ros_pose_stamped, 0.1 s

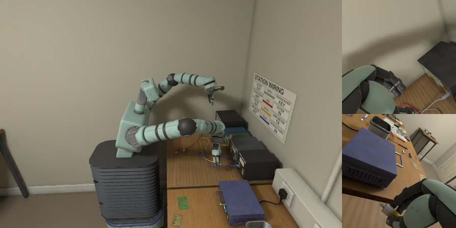R 582 -275 98, 15 -8 -99, -49 -87 0, 10, tips 13 29 104, 20 51 105, 6 50 105. L 619 103 324, 18 1 -98, 1 -100 -1, 28, tips 13 -19 105, 20 -60 105, 6 -60 106. Base. Camera 311 -1135 822, 1 91 -42, 100 -3 -4
right_pose: {position: {x: 0.5825, y: -0.2749, z: 0.0980}, orientation: {x: 0.964, y: -0.253, z: 0.082, w: 0.021}}
right_gripper: {position: 0.0096}
right_thumb: {thumb_x: 0.0126, thumb_y: 0.0285, thumb_z: 0.1041}
right_index: {index_x: 0.0204, index_y: 0.0512, index_z: 0.1055}
right_middle: {middle_x: 0.0058, middle_y: 0.0502, middle_z: 0.1049}
left_pose: {position: {x: 0.6187, y: 0.1029, z: 0.3238}, orientation: {x: -0.996, y: -0.003, z: -0.090, w: 0.003}}
left_gripper: {position: 0.0283}
left_thumb: {thumb_x: 0.0128, thumb_y: -0.0189, thumb_z: 0.1046}
left_index: {index_x: 0.0204, index_y: -0.0598, index_z: 0.1051}
left_middle: {middle_x: 0.0055, middle_y: -0.0598, middle_z: 0.1056}
base: {forward: 0.0000, left: 0.0000, turn_left: 0.000}

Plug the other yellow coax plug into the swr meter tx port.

right_pose: {position: {x: 0.6111, y: -0.2907, z: 0.0872}, orientation: {x: 0.986, y: -0.138, z: 0.088, w: 0.012}}
right_gripper: {position: 0.0000}
right_thumb: {thumb_x: 0.0141, thumb_y: 0.0419, thumb_z: 0.0996}
right_index: {index_x: 0.0191, index_y: 0.0443, index_z: 0.1033}
right_middle: {middle_x: 0.0049, middle_y: 0.0453, middle_z: 0.1031}
left_pose: {position: {x: 0.6187, y: 0.1030, z: 0.3237}, orientation: {x: -0.996, y: -0.003, z: -0.090, w: 0.003}}
left_thumb: {thumb_x: 0.0130, thumb_y: -0.0187, thumb_z: 0.1046}
left_index: {index_x: 0.0210, index_y: -0.0604, index_z: 0.1053}
left_middle: {middle_x: 0.0050, middle_y: -0.0605, middle_z: 0.1052}
